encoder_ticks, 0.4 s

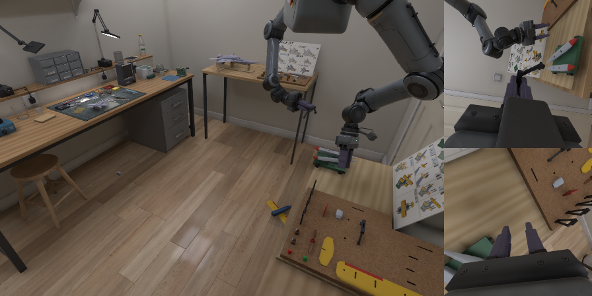R joints 47 16 -117 90 -83 -41 46, 189 -193 924, -7 -42 -90, -69 -63 35, 33. L joints -31 45 -65 90 36 50 -74, 96 117 1035, 65 -76 0, 0 0 -100, 9. Torso joints 716. Base. Camera -253 -1047 1534, -6 84 -55, 100 8 1
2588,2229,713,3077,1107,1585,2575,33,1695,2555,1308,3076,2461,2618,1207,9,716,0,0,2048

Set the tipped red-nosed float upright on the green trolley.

2647,1959,570,2928,1138,1778,2384,33,1695,2556,1308,3077,2460,2617,1206,0,716,0,0,2048
